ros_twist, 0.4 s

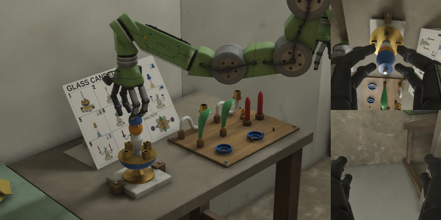R 389 -424 975, 0 0 -100, 6 100 0, 126, tips 18 -74 147, 18 74 147, -18 74 147, -18 -74 147. L 475 494 1029, -2 1 -100, 100 3 -2, 35, tips 18 26 147, 18 -25 147, -18 -25 147, -18 25 147. Base. Camera -709 1431 1692, 68 -62 -40, -68 -73 -3

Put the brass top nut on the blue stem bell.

right_twist: {linear: {x: 0.000, y: 0.000, z: 0.000}, angular: {x: 0.00, y: 0.00, z: 0.00}}
right_gripper: {position: 0.126}
right_thumb: {thumb_x: 0.000, thumb_y: 0.000, thumb_z: 0.000}
right_index: {index_x: 0.000, index_y: 0.000, index_z: 0.000}
right_middle: {middle_x: 0.000, middle_y: 0.000, middle_z: 0.000}
right_ring: {ring_x: 0.000, ring_y: 0.000, ring_z: 0.000}
left_twist: {linear: {x: 0.000, y: -0.002, z: 0.061}, angular: {x: 0.00, y: 0.00, z: 0.00}}
left_gripper: {position: 0.056}
left_thumb: {thumb_x: 0.000, thumb_y: 0.028, thumb_z: 0.000}
left_index: {index_x: 0.000, index_y: -0.032, index_z: 0.000}
left_middle: {middle_x: 0.000, middle_y: -0.030, middle_z: -0.001}
left_ring: {ring_x: 0.000, ring_y: 0.032, ring_z: 0.000}
cmd_vel: {linear: {x: 0.000, y: 0.000}, angular: {z: 0.000}}
